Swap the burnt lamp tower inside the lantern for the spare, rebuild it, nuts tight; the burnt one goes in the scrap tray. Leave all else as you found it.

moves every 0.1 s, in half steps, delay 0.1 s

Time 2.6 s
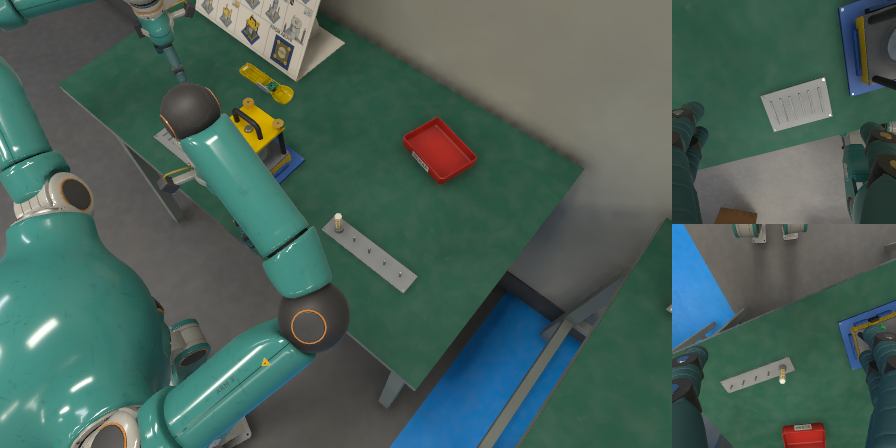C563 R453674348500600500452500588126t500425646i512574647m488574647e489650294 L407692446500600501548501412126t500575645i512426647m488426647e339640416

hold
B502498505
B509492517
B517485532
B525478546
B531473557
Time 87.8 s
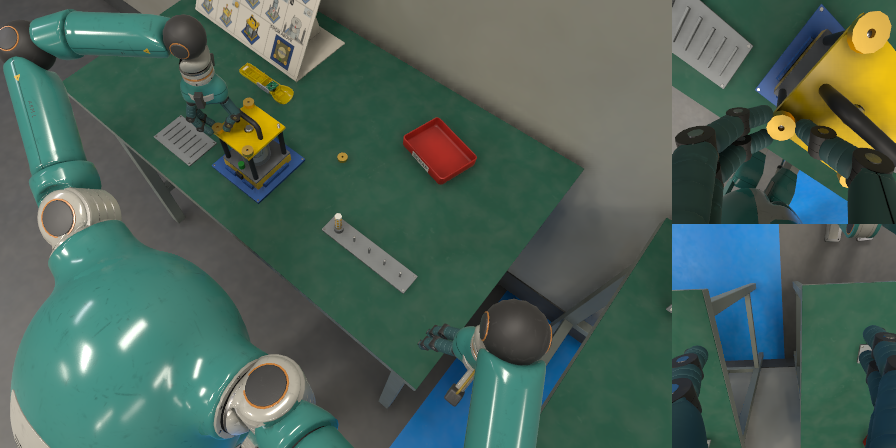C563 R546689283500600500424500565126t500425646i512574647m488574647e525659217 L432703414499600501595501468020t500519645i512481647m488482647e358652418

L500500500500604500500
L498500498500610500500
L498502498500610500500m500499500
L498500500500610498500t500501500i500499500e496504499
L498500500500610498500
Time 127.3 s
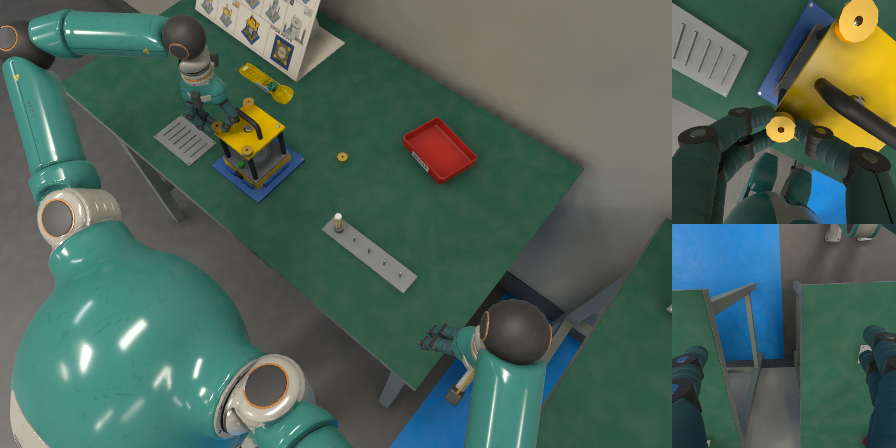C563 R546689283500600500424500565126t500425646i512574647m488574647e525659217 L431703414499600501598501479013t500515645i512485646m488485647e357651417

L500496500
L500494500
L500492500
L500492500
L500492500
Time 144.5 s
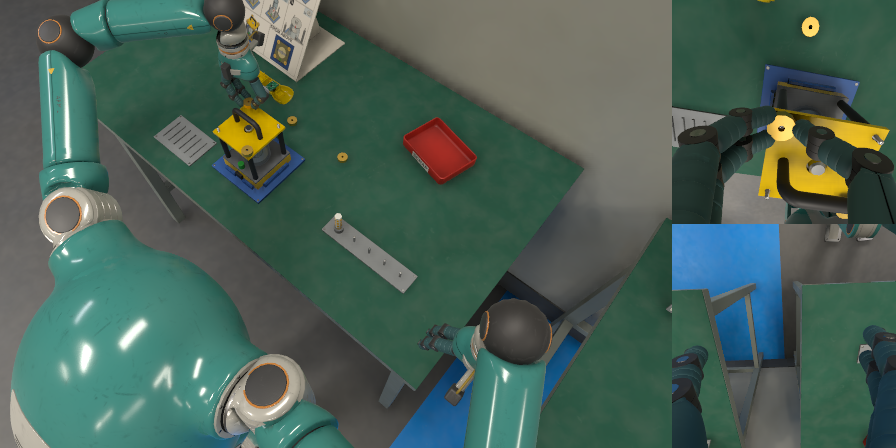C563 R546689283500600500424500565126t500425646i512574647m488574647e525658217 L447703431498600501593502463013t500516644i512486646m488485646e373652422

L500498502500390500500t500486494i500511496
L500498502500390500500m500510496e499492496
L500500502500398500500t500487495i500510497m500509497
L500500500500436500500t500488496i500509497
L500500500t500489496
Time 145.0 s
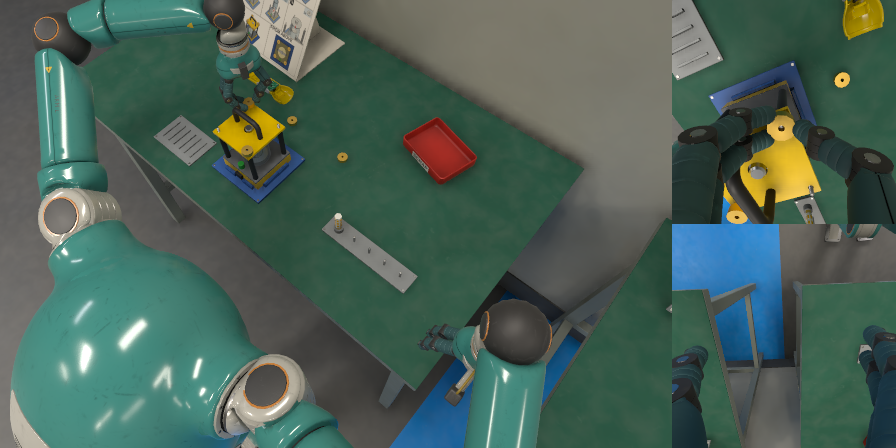C563 R546689283500600500424500565126t500425646i512574647m488574647e525658217 L447703431499600501587501550014t500516645i512485646m488485646e373651421

Li500509497m500508497
Lt500491496i500507497m500507497
Lt500494497i500505498m500505498
Lt500498499i500502499m500502499
L500500500500508500500t500501500i500499500m500499500
L500500500500540500500t500502500i500498500m500498500
L500500498500576500500t500503500i500497500m500497500e500500500
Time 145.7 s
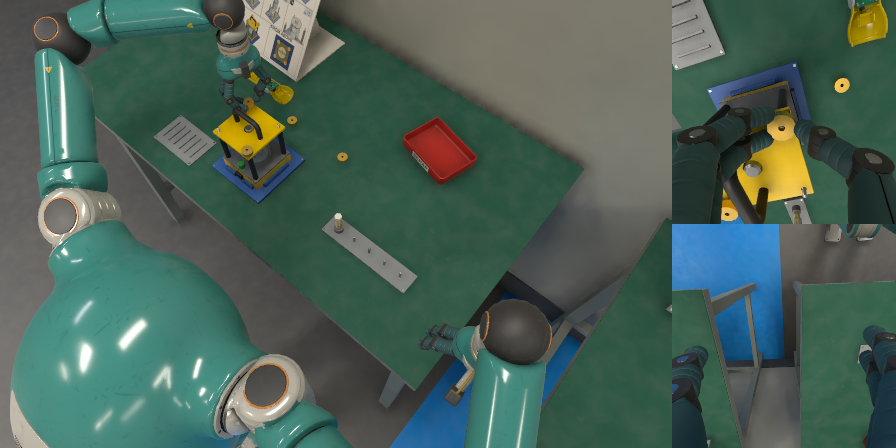C563 R546689283500600500424500565126t500425646i512574647m488574647e525658217 L447703431499600501593501538018t500518645i512483646m488483646e373651421

L500500498500598500500t500502500
L500500498500608500500
L500500498500608500500
L498500498500610500500i500499500e498504502
L498500500500610498500t500501500
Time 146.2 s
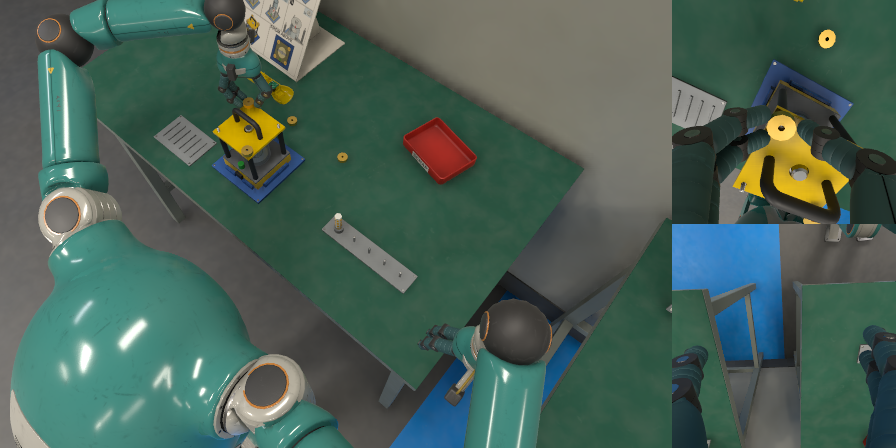C563 R546689283500600500424500565126t500425646i512574647m488574647e525658217 L447703431498600501588502453022t500520645i512481646m488481646e373653422

L498500500500610498500
L498500500502608500500m500499500
L498500500502602500500e500502500
L500500500500564500500
L500500498500522500500t500501501m500499501
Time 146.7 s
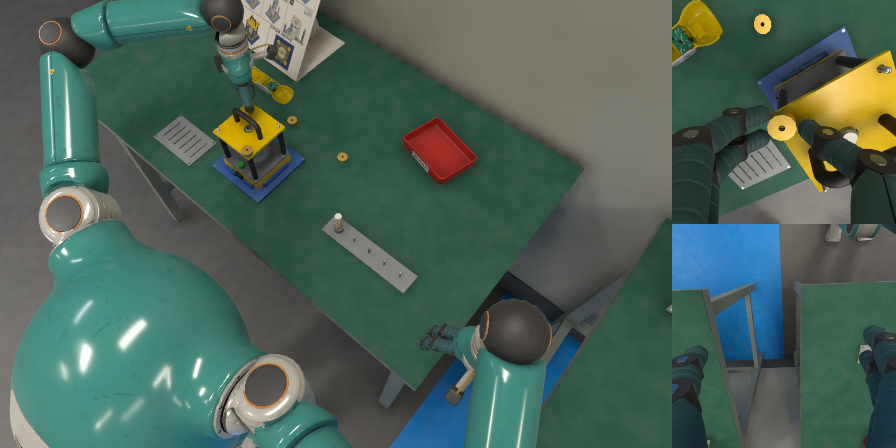C563 R546690283500600500424500565126t500425646i512574647m488574647e525659217 L446703431499600502508502400023t500521645i512480646m488480646e373654422

hold
L500500500500500500500i500499500
hold
Lt500495500i500503501m500505500
Lt500495499i500503500m500504499
Lt500486495i500511497m500511496
L500500500500498500500t500496499i500503499m500503499
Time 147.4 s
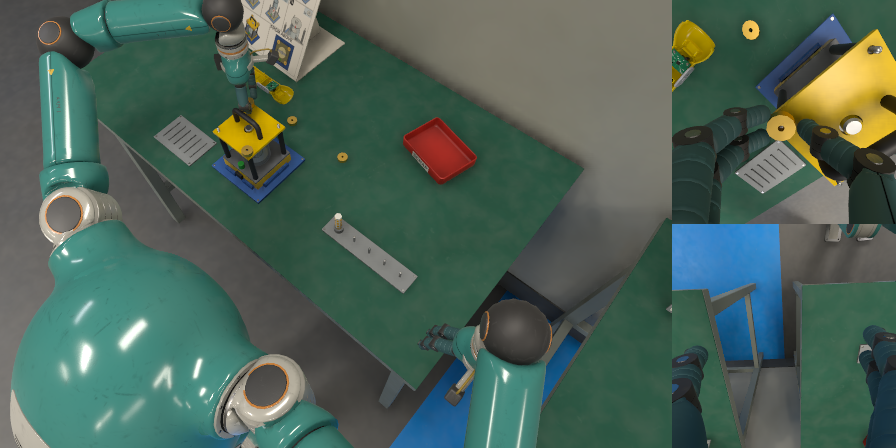C563 R546689283500600500424500565126t500425646i512574647m488574647e525659217 L446703431499600502507502400017t500517645i512482647m488483646e373654423

L500500500500492500500t500492497i500507498m500507498
L500498500500460500500t500486495i500511497m500510497
L502498502500424500500t500484494i500512496m500512496
L502498502498402500500t500485494
L502500502498392500500t500487495i500510497m500509497e501488496
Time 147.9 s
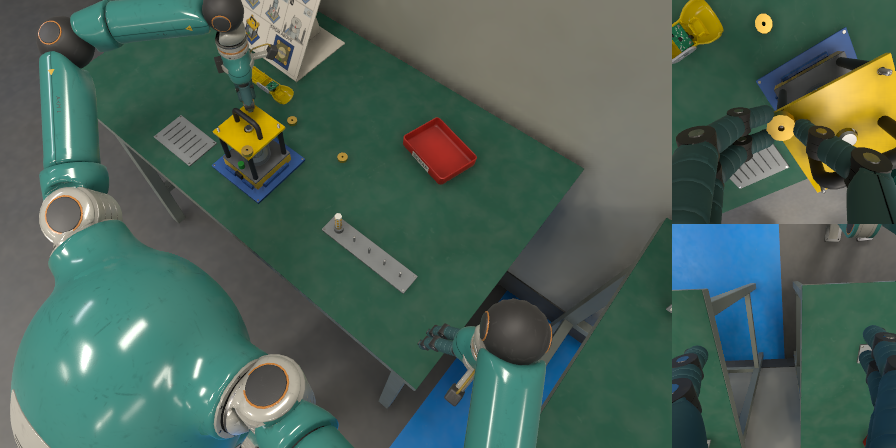C563 R546689283500600500424500565126t500425646i512574647m488574647e525659217 L447703431499600501553502415014t500516645i512484646m488485646e373654422

L502500502500390500500t500490496i500508497m500507498
L502498502500390500500t500492497i500506498m500506499
L502500502500388500500t500493497i500505498m500505498
L500500502500390500500t500494498m500504499e501492496
L500500502500390500500t500495499i500504499
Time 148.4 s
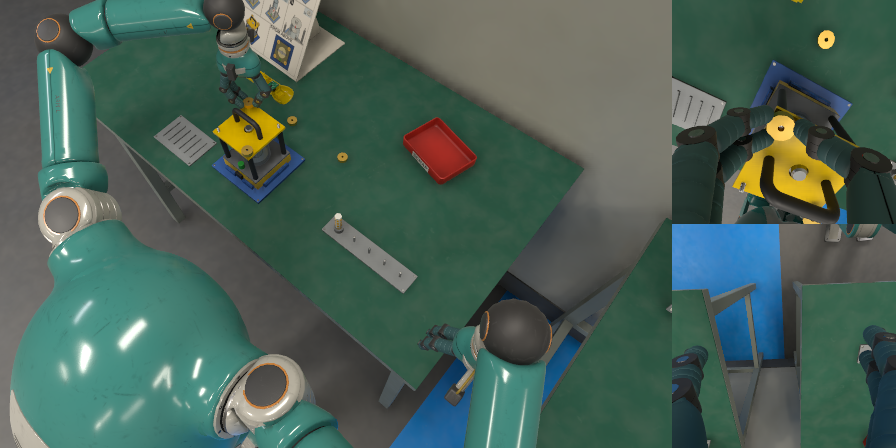C563 R546690283500600500424500565126t500425646i512574647m488574647e525658217 L447703431499600501600501492015t500516645i512483646m488484646e373651422

L500500502498396500500t500495498
L500500502498436500500m500504499e501490496
L500500500500478500500t500495498i500504499m500503499
Lt500496499i500503499
hold
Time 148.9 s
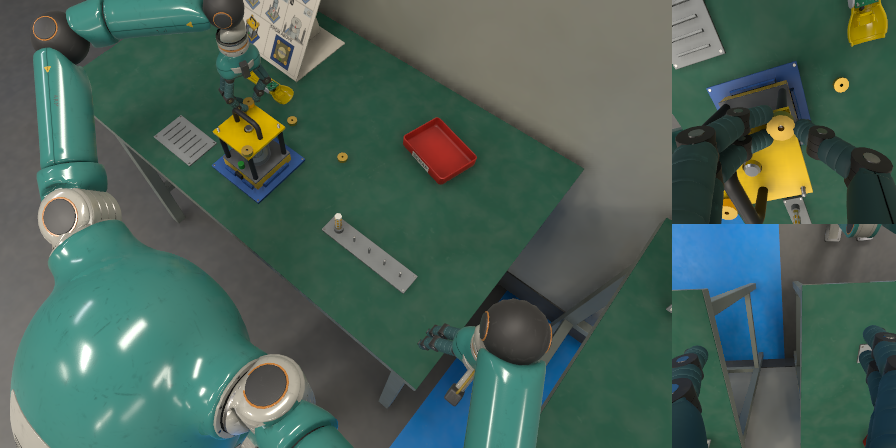C563 R546689283500600500424500565126t500425646i512574647m488574647e525658217 L447703431499600501587500550016t500517646i512483647m488484647e373650421

Lt500497499m500502499
Lt500499500i500501500m500501500
L500500500500508500500t500501500i500499500m500499500
L500500500500540500500t500502500i500498500m500498500
L500500498500576500500t500503500i500497500m500496500
L500500498500598500500m500497500
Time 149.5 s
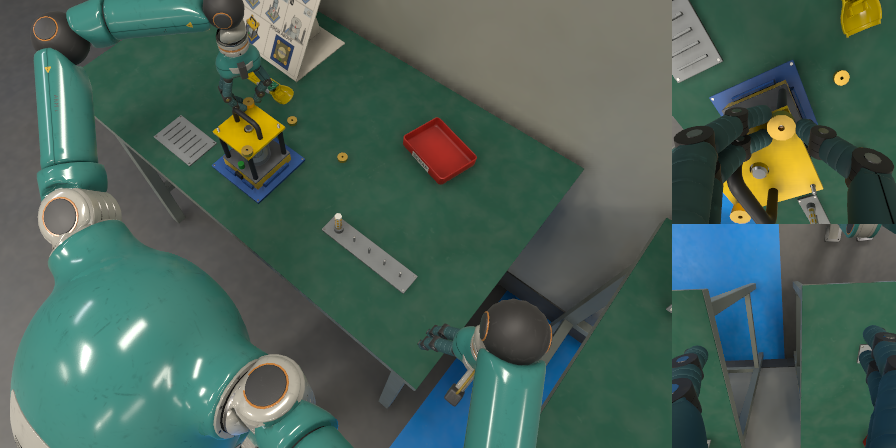C563 R546689283500600500424500565126t500425646i512574647m488574647e525658217 L447703431499600501598501522020t500519646i512481647m488482647e373651421

L500502498502608500500e502506502
L500500498502610500500t500501500
L498500498500610500500
L498500500500610500500t500501500e499508504
L498500500500608500500
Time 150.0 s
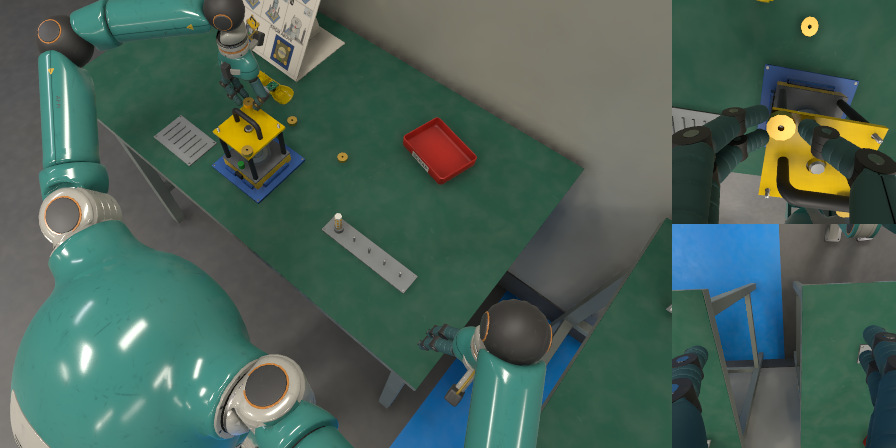C563 R546689283500600500424500565126t500425646i512574647m488574647e525659217 L447703431499600501562502421024t500521646i512479647m488480647e373653422

L498500498500610500500
L498500500500604500500e498506502
L500500500500562500500
L500500500500522500500
hold
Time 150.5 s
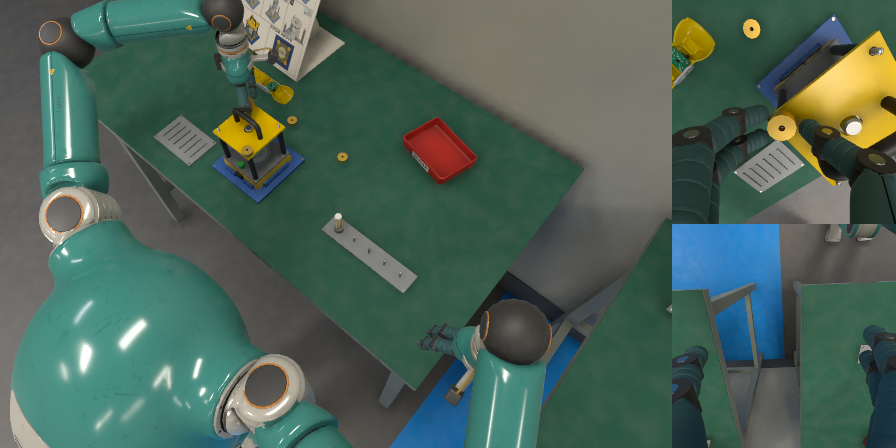C563 R546689283500600500424500565126t500425646i512574647m488574647e525658217 L446703431499600501507501400024t500521646i512479647m488480647e373654423

hold
Lt500496500i500505500m500504500
Lt500492497i500506498m500506498
Lt500496500i500504500m500503500
L500500500500492500500t500493497i500506498m500505498
L500500500500458500500t500487495i500510497m500510497
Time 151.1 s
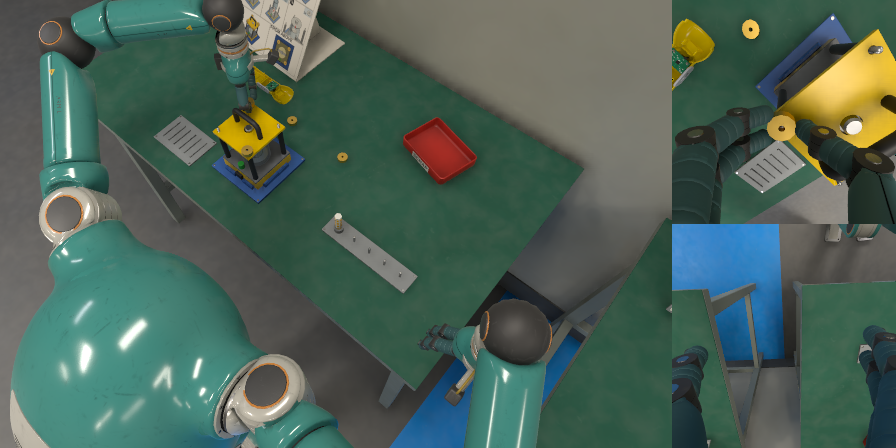C563 R546689283500600500424500565126t500425646i512574647m488574647e525658217 L446703431499600501509501400017t500518645i512483647m488482646e373654423

L502500500500424500500t500483492i500513495m500514495
L502498500500404500500t500487495i500509497m500509497e501490496
L502498500500394500500t500491497i500506498m500506498
L502498502500390500500
L502498502500390500500i500507498e501490496
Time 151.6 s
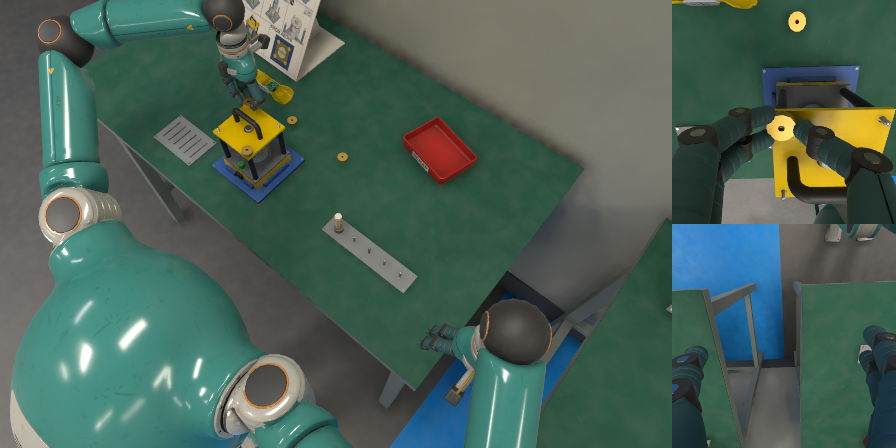C563 R546689283500600500424500565126t500425646i512574647m488574647e525659217 L447703431498600501588502453014t500516645i512485646m488485646e373653422

L502500502500390500500
L502500502500390500500
L500500502500390500500t500492497i500506498m500505498e499490496
L500500502500398500500t500493498i500505498m500505499
L500498502498436500500t500494498m500504499
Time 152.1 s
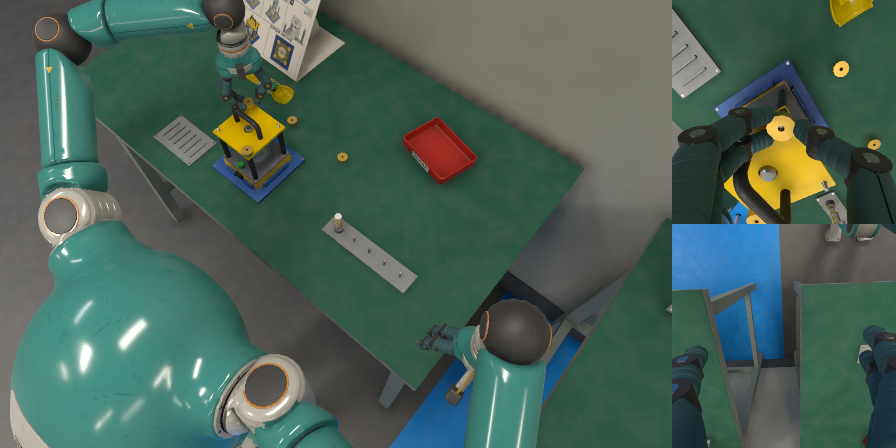C563 R546689283500600500424500565126t500425646i512574647m488574647e525658217 L447703431499600501589501546015t500516645i512484646m488484646e373650421

Li500504498
L500500500500496500500t500495498
Lt500496499i500503499m500503499
hold
Lt500497499i500503499
Lt500499500i500501500m500501500
L500500500500508500500t500501500i500499500m500499500
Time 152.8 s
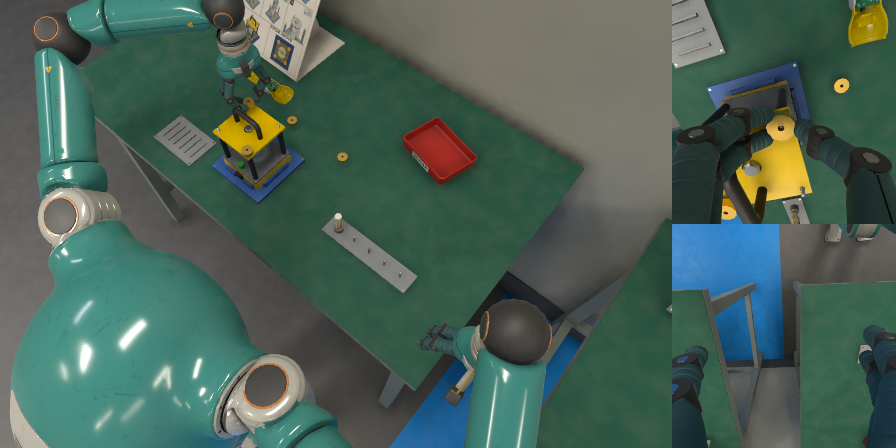C563 R546689283500600500424500565126t500425646i512574647m488574647e525658217 L447703431499600500587501550016t500517645i512484646m488484646e373650421

L500500500500542500500t500502500i500498500m500498500
L500500498500578500500t500503500i500497500m500497500e500502500
L500500498500598500500
L500500498502606500500
L498502498502608500500
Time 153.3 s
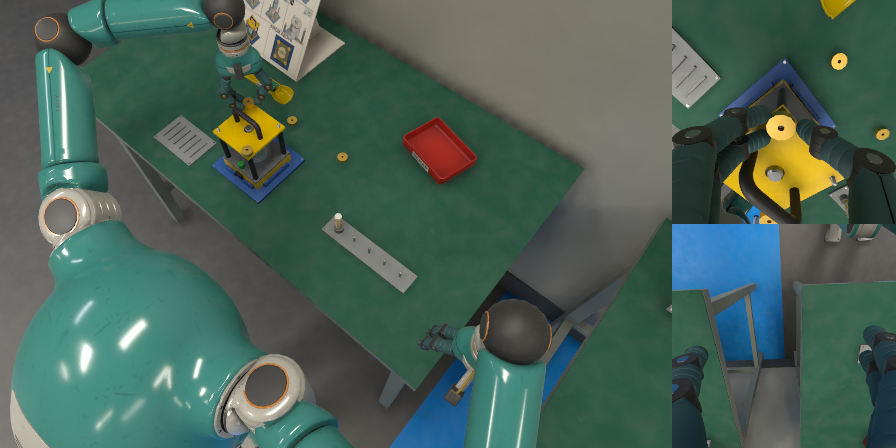C563 R546689283500600500424500565126t500425646i512574647m488574647e525659217 L447703431499600501600501493022t500520646i512480647m488481647e374652422

L498500498500610500500t500501500e498504502
L498500500500612500500
L498500500500610500500t500501500m500499500
L498500500500610500500i500499500e496504501
L498500500500602500500
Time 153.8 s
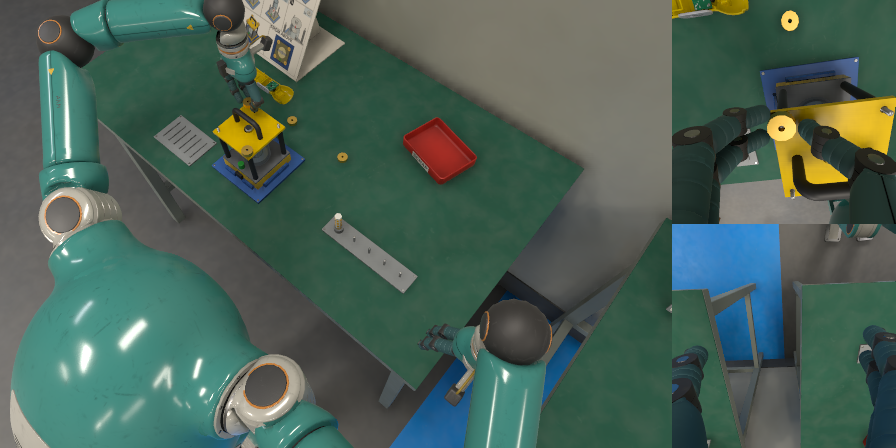C563 R546689283500600500424500565126t500425646i512574647m488574647e525658217 L446703431498600501544502410023t500521646i512480647m488480647e373654422

L498500498500564500500
hold
hold
hold
L502500500t500498500i500501500m500501500
Lt500491497i500507498m500507498
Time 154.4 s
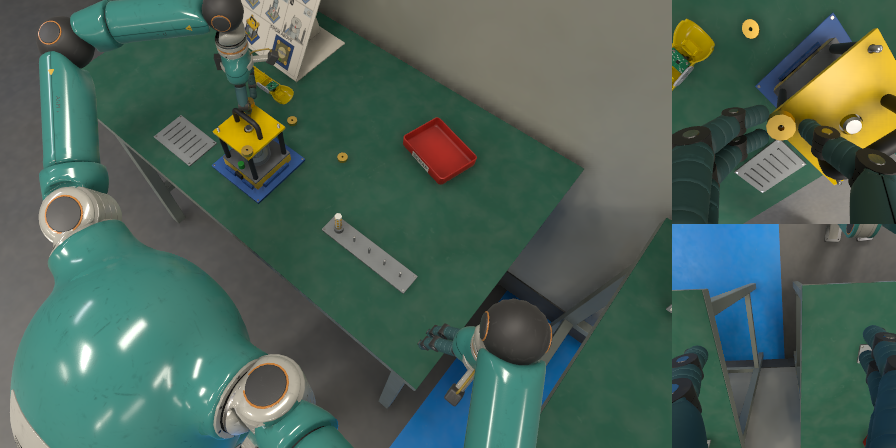C563 R546689283500600500424500565126t500425646i512574647m488574647e525658217 L446703431499600502507502400023t500520646i512480647m488480647e373654423

Lt500496500i500503500m500503500
L500500500500492500500t500492497i500506498m500506498
L502500500500460500500t500483493i500512496m500512496
L502500502500424500500t500476488i500519493m500518493
L502498502500402500500t500479490i500516494m500515494
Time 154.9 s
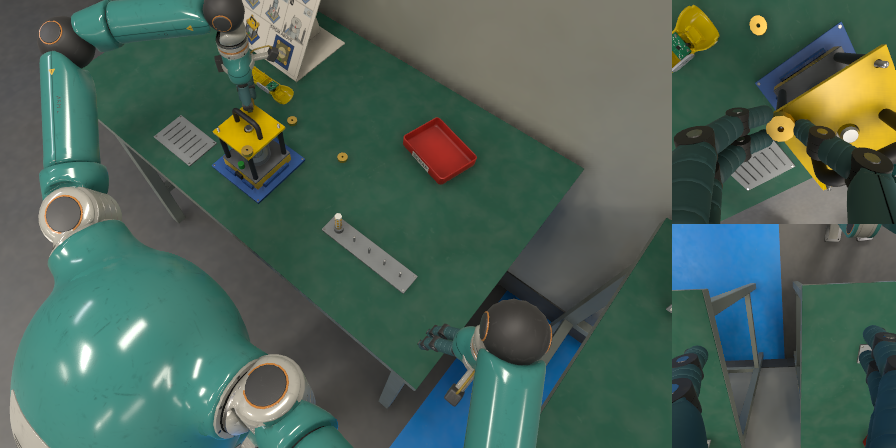C563 R546689283500600500424500565126t500425646i512574647m488574647e525658216 L447703431498600501545502411013t500515644i512485646m488485645e373654423

L502498502500392500500t500480491e501490496
L502500502500392500500t500483492i500512495m500512495
L502498502500392500500t500485493i500511496m500511496
L500498502500390500500t500486494i500510497m500510497e499490496
L500500502500388500500t500487495i500509497m500509497
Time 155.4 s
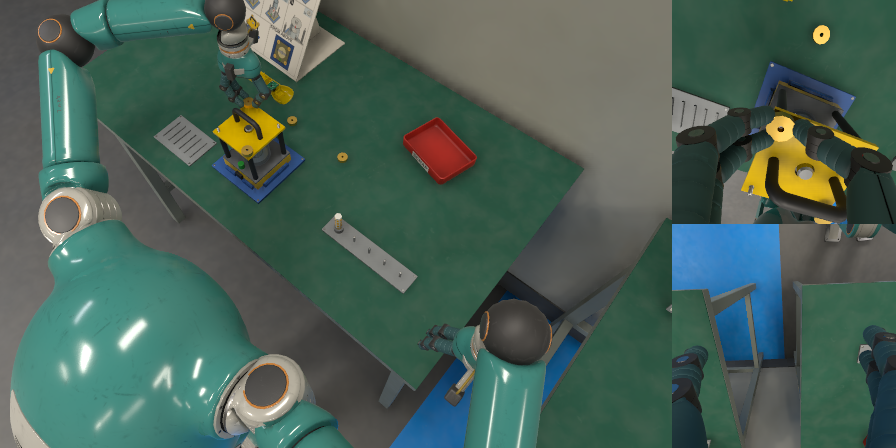C563 R546689283500600500424500565126t500425646i512574647m488574647e525658217 L447703431498600501600502493014t500515644i512484646m488484646e374652422

L500500502500390500500
L500500502498398500500t500488495i500509497m500509497e499490496
L500500500500436500500t500489495i500508497m500508497
L500500500500478500500t500490496
Li500507498m500507498
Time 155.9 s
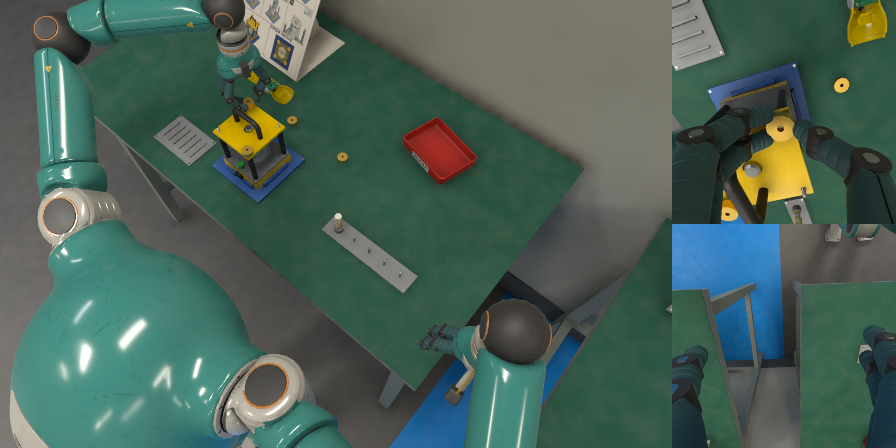C563 R546689283500600500424500565126t500425646i512574647m488574647e525658216 L447703432499600501587501550014t500516645i512484646m488484646e373650421

Lt500491497
Lt500493497i500505498m500505498
Lt500498499i500502499m500502499
L500500498500508500500t500501500i500499500m500499500
L500500498500540500500t500502500i500498500m500498500
L502500498500576500500t500502500i500498500m500497500
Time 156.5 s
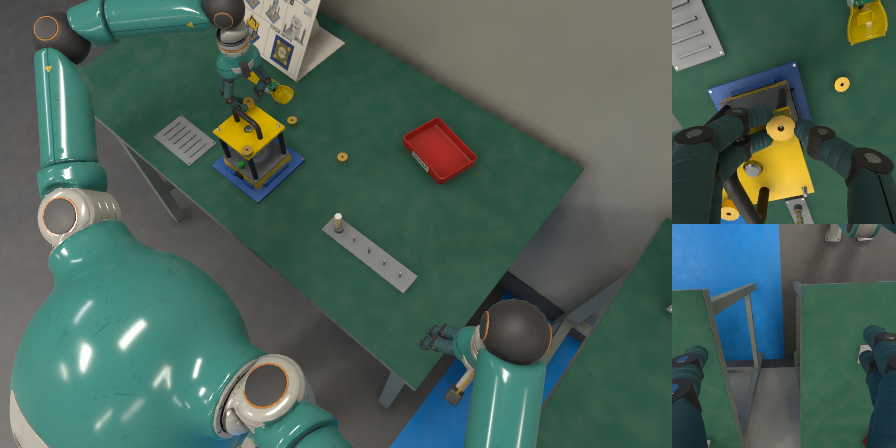C563 R546689283500600500424500565126t500425646i512574647m488574647e525658216 L447703431499600500592501538018t500517645i512482646m488483646e373650421

L500500498500598500500
L500500498500606500500e500506502
L498500500500610498500
L500500498500612498500
L498500498502610500500t500501500e500504502
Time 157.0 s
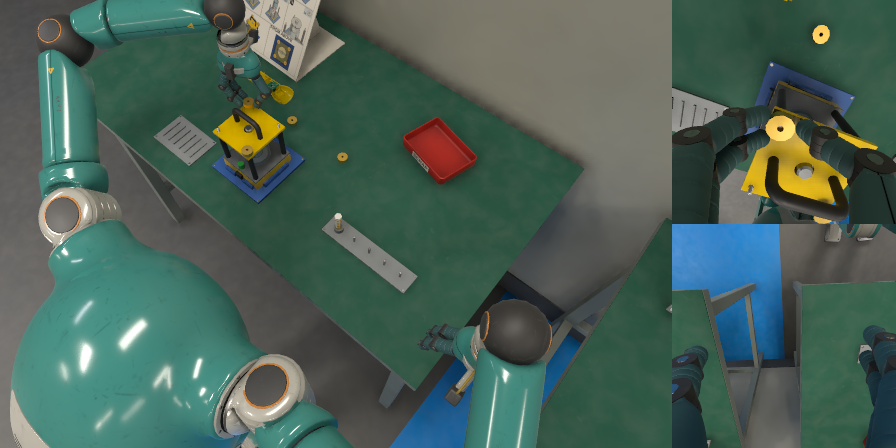C563 R546689283500600500424500565126t500425646i512574647m488574647e525658217 L447703431499600501583501444021t500519645i512481646m488480646e373653422

L498500498502610500500t500502500
L498500500500610500500
L498502500500602500500i500499500e498506502
L500500500500564500500t500501500m500499500
L500498500500522500500
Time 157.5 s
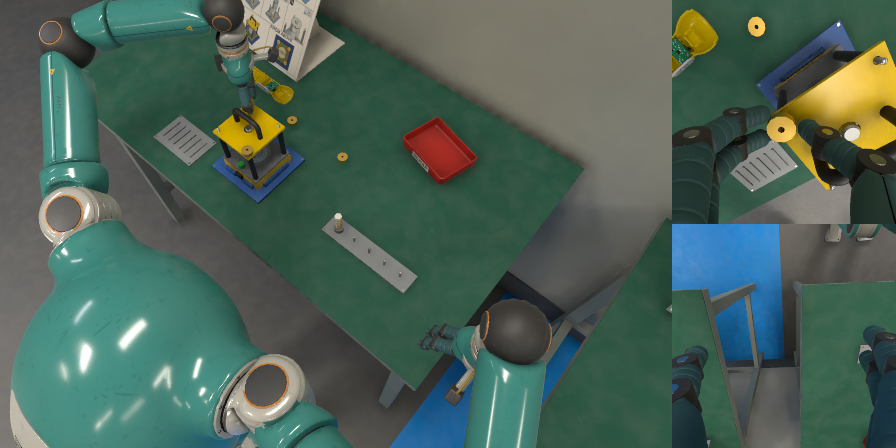C563 R546689283500600500424500565126t500425646i512574647m488574647e525658217 L446703431499600502508502400023t500521645i512480646m488480646e373654423

hold
hold
Lt500497500i500503500m500503500
L498502500t500496500i500504500
Lm500504500
L500500500500492500500m500502500
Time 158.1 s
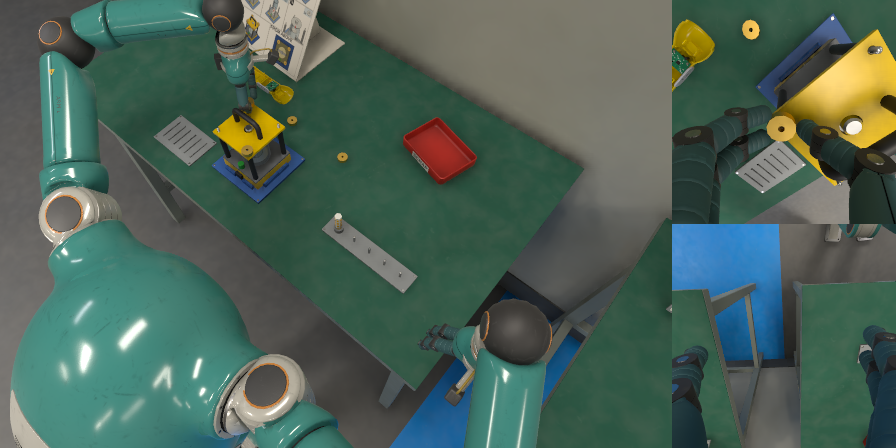C563 R546689283500600500424500565126t500425646i512574647m488574647e525658217 L446703431499600502507502400019t500518645i512483646m488482646e373654423

L502500500500458500500t500487495i500510497m500510497
L502500500500424500500t500477489i500518493m500518493
L502500500500402500500t500477488i500517492e501490496
L502500502500394500500t500480491i500515494m500515494
L502498502500392500500t500484493i500513495m500513495
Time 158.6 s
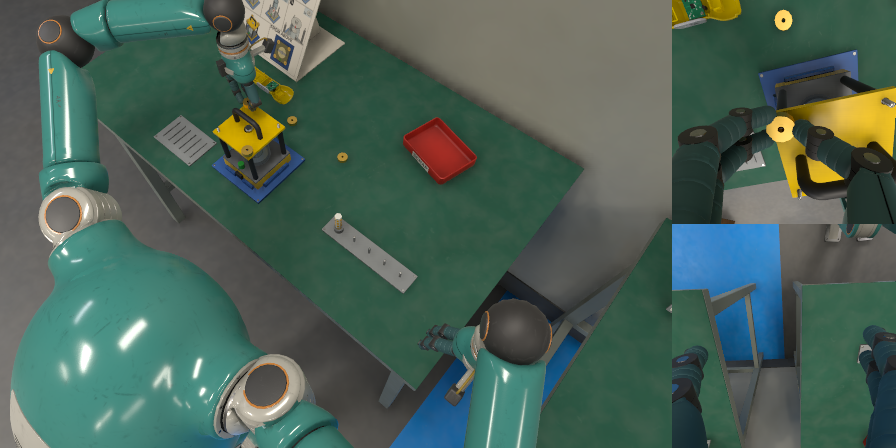C563 R546689283500600500424500565126t500425646i512574647m488574647e525658217 L447703431498600501576502435013t500515644i512486646m488485646e373653422

L500498502500390500500t500485494i500511496m500511496
L500498502500390500500t500487495i500510497e499490496
L500498502498390500500t500487495i500509497m500509497
L500500502500390500500t500488495
L500500502500398500500t500490496i500508497m500508497e499490496
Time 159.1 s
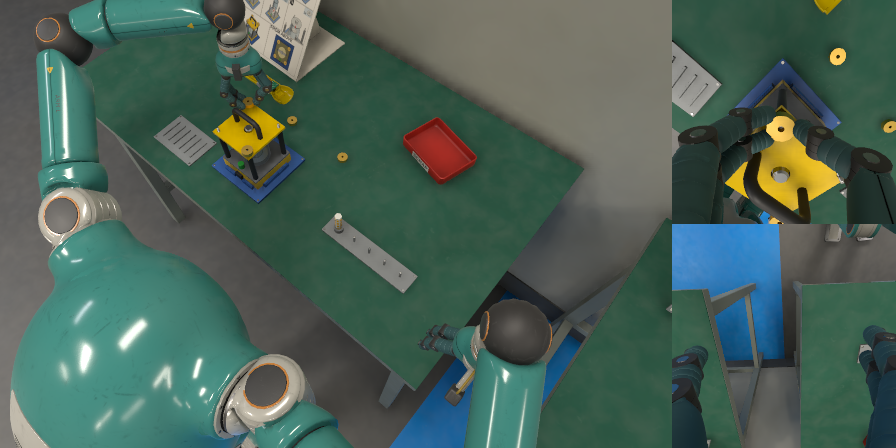C563 R546689283500600500424500565126t500425646i512574647m488574647e525658217 L447703431499600501594501533013t500516645i512485646m488484646e373651422

L500500500500438500500t500491497i500507498m500507498
L500500500500478500500t500492497i500506498m500506498
hold
Lt500493497i500505498m500505498
Lt500495498i500504499m500504499
Lt500498500i500501500m500501500
L500500500500508500500t500501500i500499500m500499500
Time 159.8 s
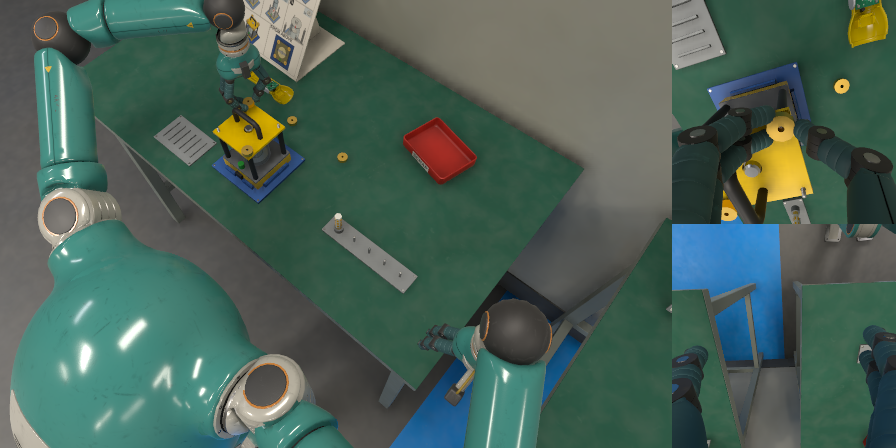C563 R546689283500600500424500565126t500425646i512574647m488574647e525658216 L447703431499600501587501550015t500516645i512484646m488484646e373650421

L500500498500540500500t500502500i500498500m500498500
L500500498500576500500t500503500i500497500m500497500
L500500498500598500500e500506502
L500500498500606500500
L500500498500610500500
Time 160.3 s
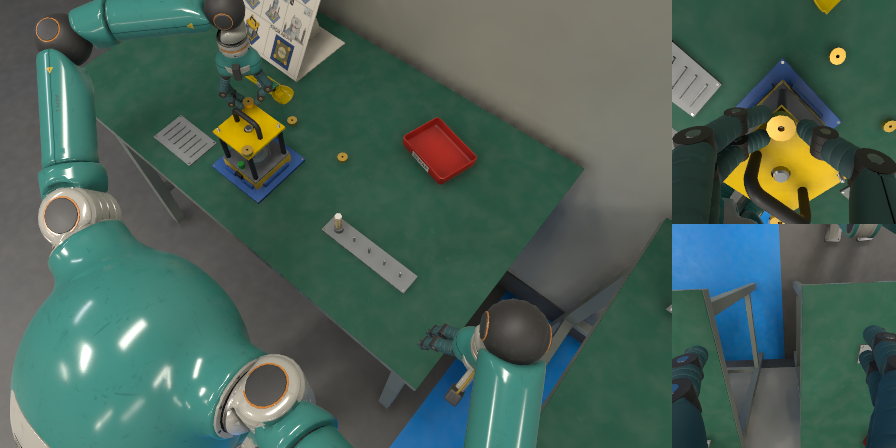C563 R546689283500600500424500565126t500425646i512574647m488574647e525659217 L447703431498600501598502482022t500520645i512481647m488481646e373652422

L498502500500610500500i500499500e498504502
L498500500500610500500t500501500
L498500498500610498500
L498500500500610500500
L498500500500604500500t500501500m500499500e498506502
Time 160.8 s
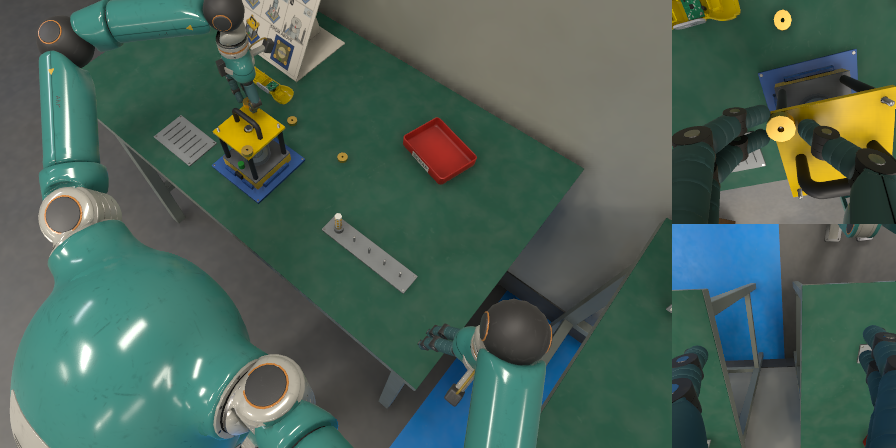C563 R546689283500600500424500565126t500425646i512574647m488574647e525658217 L446703431498600501525502403023t500521645i512480647m488480646e373654423

L500500500500564500500
L500500500500522500500
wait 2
Lt500496500i500504500m500504500
Lt500496499i500503499m500503499
Lt500487495i500511496m500510497
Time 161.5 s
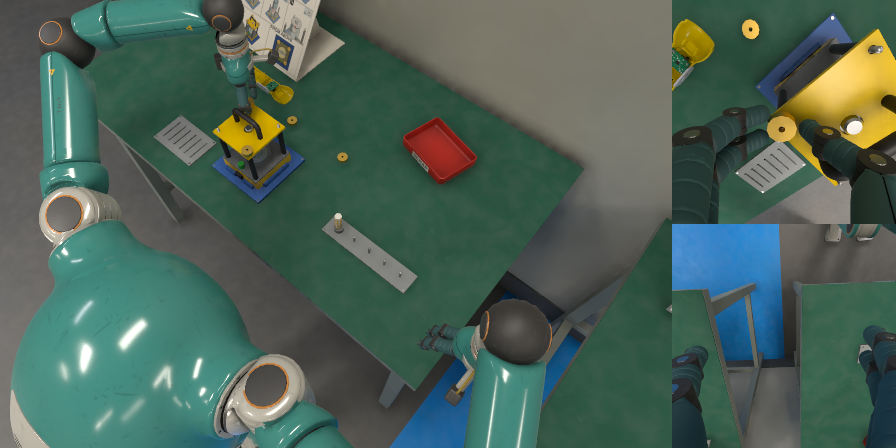C563 R546689283500600500424500565126t500425646i512574647m488574647e525659217 L446703431499600501507501400021t500520645i512481647m488481646e373654423

L500498500500492500500t500497499i500503499m500502499
L500498500500458500500t500488496i500510497m500508498
L502498500500422500500t500479491i500516494m500515495
L502498500500402500500t500475487i500520491m500519492e501490496
L502498500500394500500t500478488i500518492m500516493
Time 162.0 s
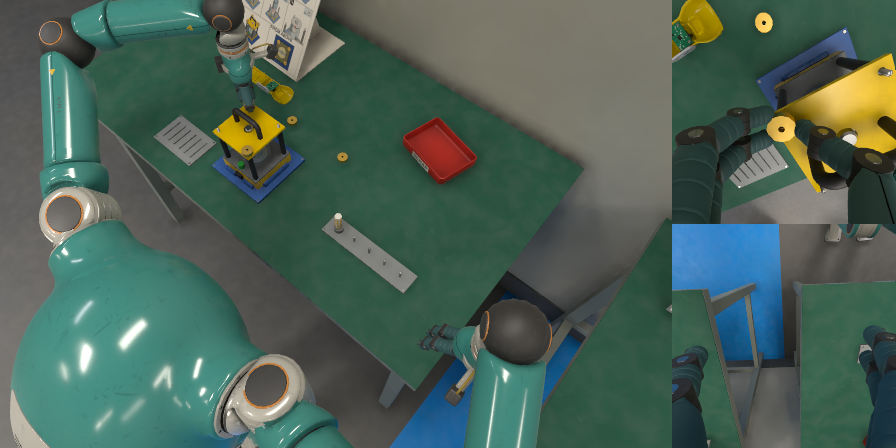C563 R546689283500600500424500565126t500425646i512574647m488574647e525659217 L446703431498600501554502416014t500516644i512484646m488485645e373654422

L502498502500392500500t500480490i500517493m500515494
L502498502500392500500t500483492i500515494m500514495e501490496
L500498502500390500500t500484493i500515495m500513495
L500498502500390500500i500514495
L500498502500390500500t500485493m500512495e499490496
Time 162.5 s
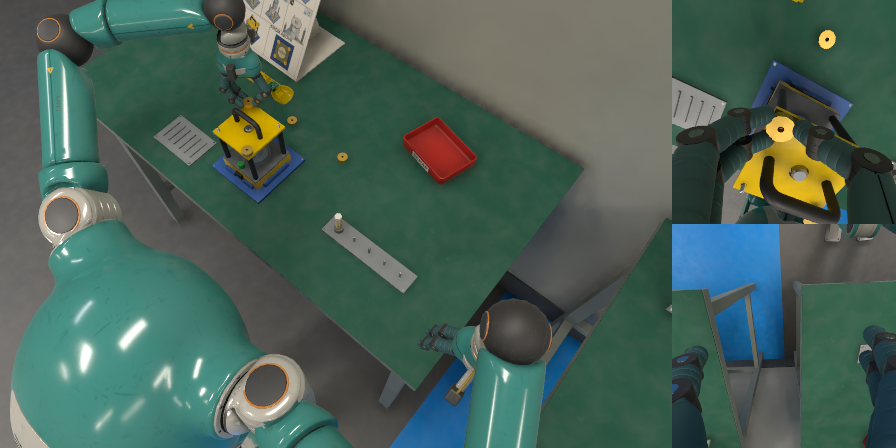C563 R546689283500600500424500565126t500425646i512574647m488574647e525659217 L447703431499600501600502492014t500516644i512484646m488485646e373652422

L500498500500396500500t500485494i500513496m500511496
L500498500500436500500t500486494i500512496
L500500500500478500500t500487495m500510497
Lt500488495i500511496m500509497
Li500510496
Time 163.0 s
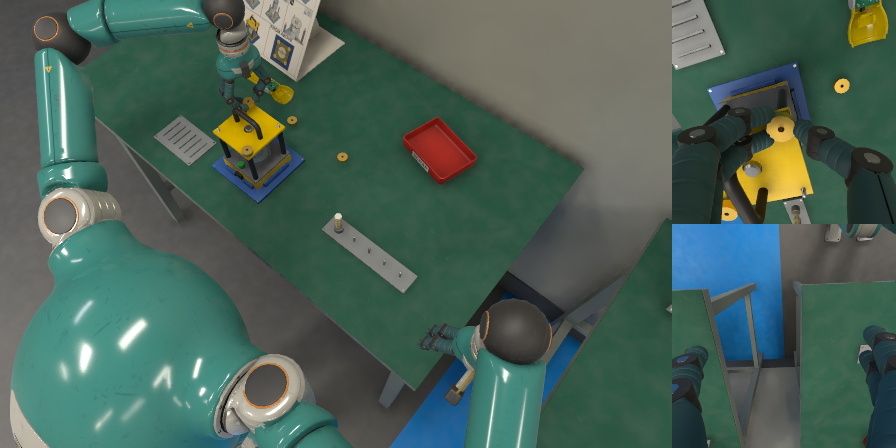C563 R546689283500600500424500565126t500425646i512574647m488574647e525658217 L447703431499600501587501550014t500516645i512484646m488485646e373650421

Lt500492497i500507498m500506498
Lt500497499i500503499m500502499
L500500500500508500500t500501500i500499500m500499500
L500500498500540500500t500502500i500498500m500498500
L500500498500576500500t500502500i500498500m500497500
L500500498500598500500e502500500
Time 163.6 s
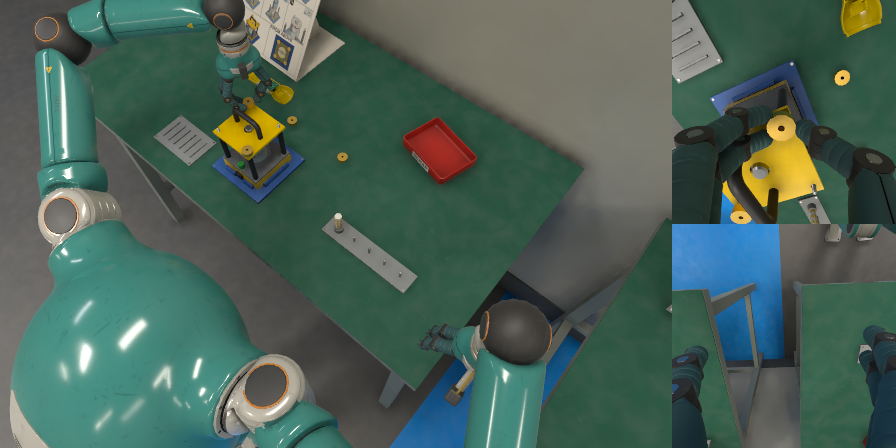C563 R546689283500600500424500565126t500425646i512574647m488574647e525658216 L447703431499600501598501522019t500518645i512482647m488483646e373651422

L500500500500606500500
L500500498500608500500
L498500498500610500500
L498500500500610500500e498506502
L498500500500610500500t500501500i500499500
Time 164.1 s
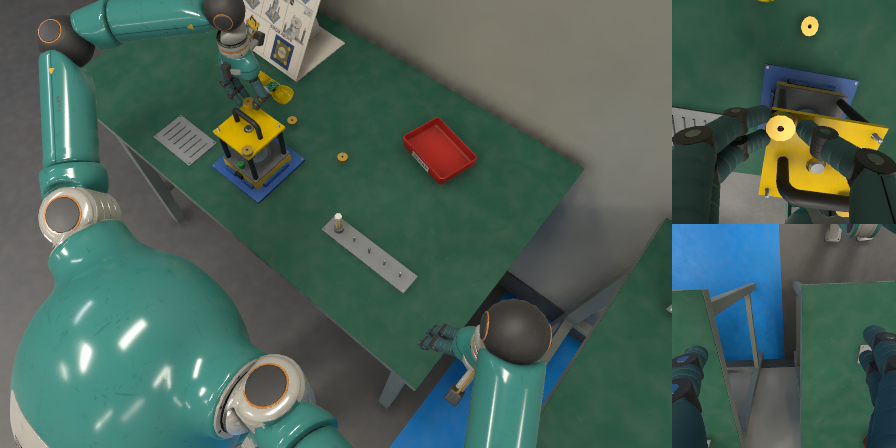C563 R546690283500600500424500565126t500425646i512574647m488574647e525658217 L447703431498600501569502428021t500519645i512481647m488481646e373653422

L498500498500610500500
L498500500500602500500
L498500500500564498500t500501500m500499500e496500499
L500500500500522498500
hold
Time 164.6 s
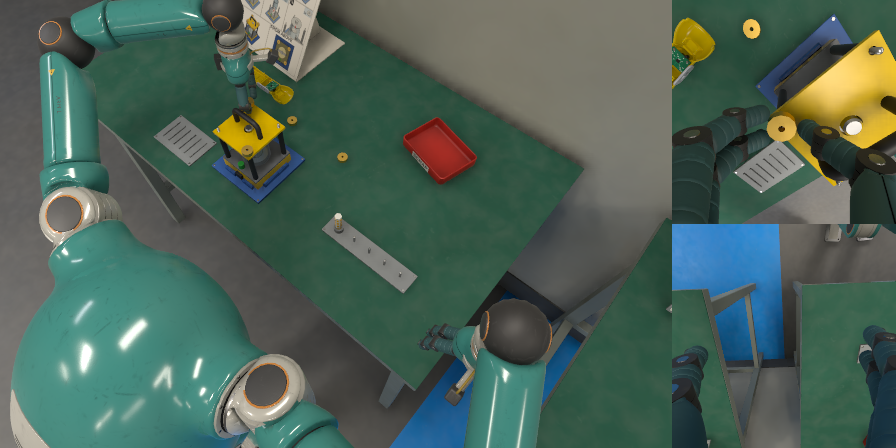C563 R546689283500600500424500565126t500425646i512574647m488574647e525659217 L446703431499600502506502400023t500520645i512480647m488480646e373654423

Lm500499501
Lt500497501i500504500m500503501
Lt500499501i500501500m500501501
Lt500493498i500507498m500506498
L500500500500498502500t500482492i500515495m500514495
L500500500500492502500t500479491i500517494m500516494
L500500500500460500500t500485494i500512496m500512496
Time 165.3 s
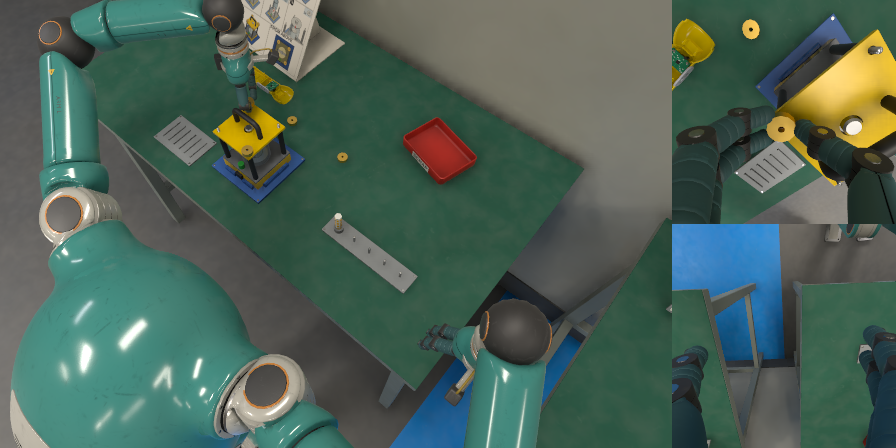C563 R546689283500600500424500565126t500425646i512574647m488574647e525659217 L446703431498600501509502400014t500516644i512485646m488484646e373654423

L500500500500424500500
L502500500500402500500t500488495i500509497m500509497
L502500502500394500500t500489496m500508497e501490496
L502500502500390500500t500490496i500508497
L502500502500390500500t500491497i500507498m500507498
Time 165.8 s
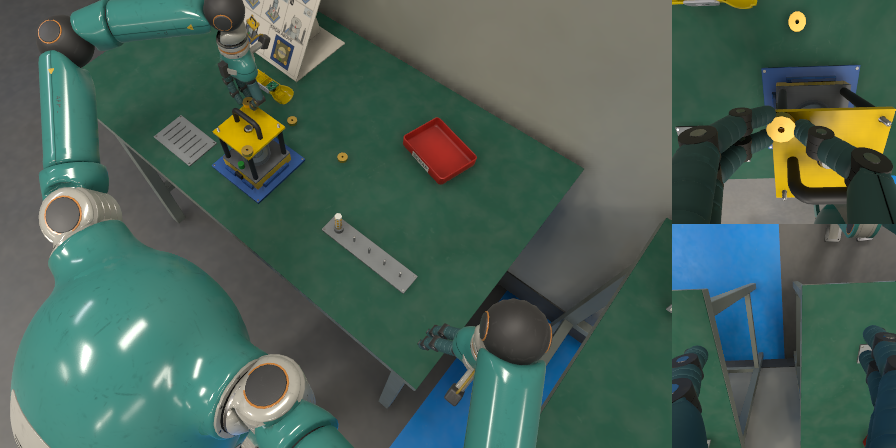C563 R546689283500600500424500565126t500425646i512574647m488574647e525659217 L447703431498600501583502444014t500516645i512485646m488484646e373653422

L502500502500390500500m500506498e499490496
L500500502500390500500t500492497i500506498
L500500502500390500500m500506498
L500500502498398500500t500493497i500506498m500505498
L500500500500436500500i500505498
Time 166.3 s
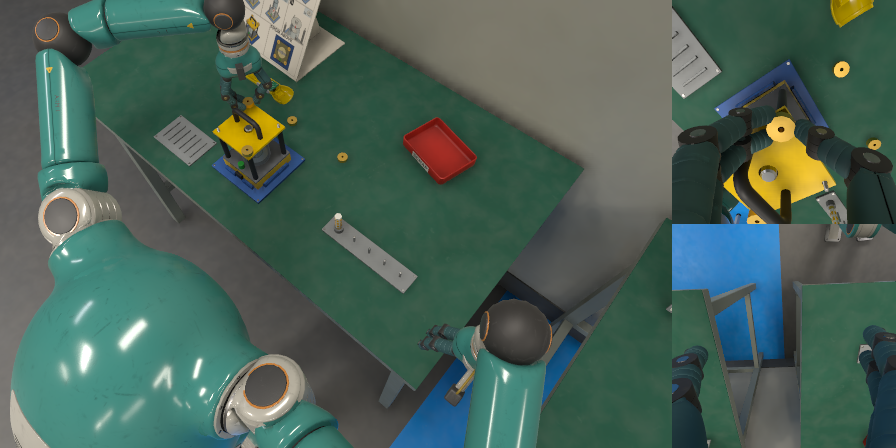C563 R546689283500600500424500565126t500425646i512574647m488574647e525659217 L447703431499600500589501546015t500516645i512485646m488483646e373651421

Lt500494498
hold
Lt500492497i500507498m500506498
Lt500494498i500505499m500505499
Lt500498499i500502499m500502499
L500500500500506500500t500501500i500499500m500499500
L500500498500540500500t500502500i500498500m500498500e500496498
